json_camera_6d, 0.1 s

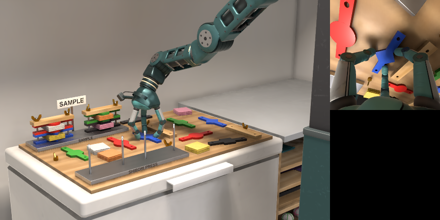R -64 78 1870, 0 96 28, 77 -18 62, 52, tips 0 -34 153, 30 17 152, -30 17 152. Base. Camera 618, -1 -96 -27
{"arm": {"position": [-0.064, 0.078, 1.870], "rotation": [-0.644, -0.208, 0.736, 0.765, -0.181, 0.618], "gripper": 0.052, "thumb": [0.000, -0.034, 0.153], "index": [0.030, 0.017, 0.152], "middle": [-0.030, 0.017, 0.152]}, "base": [0.000, 0.000, 0.000]}

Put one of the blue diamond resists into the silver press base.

{"arm": {"position": [-0.064, 0.078, 1.869], "rotation": [-0.644, -0.208, 0.736, 0.765, -0.181, 0.618], "gripper": 0.047, "thumb": [0.000, -0.036, 0.152], "index": [0.025, 0.015, 0.152], "middle": [-0.025, 0.014, 0.152]}, "base": [0.000, 0.000, 0.000]}
